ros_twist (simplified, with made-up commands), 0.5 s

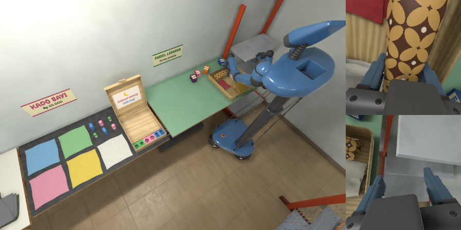R 468 -367 1086, 62 -17 -77, 21 -91 37, 74. L 582 -84 912, -6 0 -100, 100 0 -6, 62. Base. Camera -338 1358 2323, 43 -33 -84, -54 -84 5

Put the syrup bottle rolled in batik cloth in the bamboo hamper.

right_twist: {linear: {x: 0.000, y: 0.000, z: 0.000}, angular: {x: 0.00, y: 0.00, z: 0.00}}
right_gripper: {position: 0.074}
left_twist: {linear: {x: 0.024, y: -0.002, z: -0.019}, angular: {x: 0.01, y: -0.11, z: 0.00}}
left_gripper: {position: 0.056}
cmd_vel: {linear: {x: 0.000, y: 0.000}, angular: {z: 0.000}}
